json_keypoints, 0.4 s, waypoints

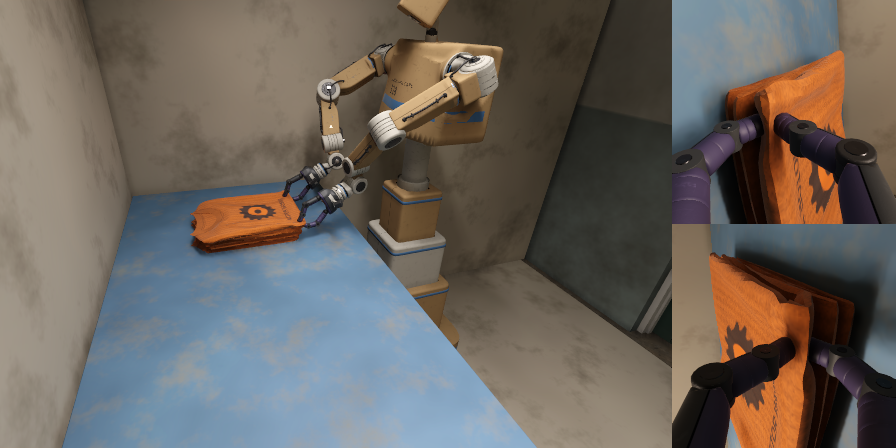R 499 -113 72, 86 -1 -51, -51 -4 -86, 2, tips 0 1 144, 0 20 145. L 497 102 71, 89 14 -43, 44 -11 89, 2, tips 0 0 144, 0 -19 145. Base. Camera 794 1188 662, -32 -82 -47, -94 35 4
{"right": {"points": [395.9, -111.9, 133.7, 504.8, -112.8, 82.0, 493.4, -113.6, 62.7], "thumb": [0.0, 1.0, 143.6], "index": [0.0, 20.1, 145.4]}, "left": {"points": [389.5, 85.1, 122.5, 501.6, 100.4, 80.9, 491.8, 102.9, 61.3], "thumb": [0.0, -0.4, 144.0], "index": [0.0, -19.1, 144.6]}, "base": [0.0, 0.0, 0.000]}

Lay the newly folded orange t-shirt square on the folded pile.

{"right": {"points": [395.5, -111.9, 133.6, 505.2, -112.7, 83.3, 492.1, -113.6, 61.3], "thumb": [0.0, -19.0, 145.6], "index": [0.0, 20.1, 144.4]}, "left": {"points": [389.5, 85.4, 122.1, 502.6, 100.3, 82.4, 490.9, 103.3, 59.0], "thumb": [0.0, 19.6, 145.0], "index": [0.0, -20.1, 144.6]}}
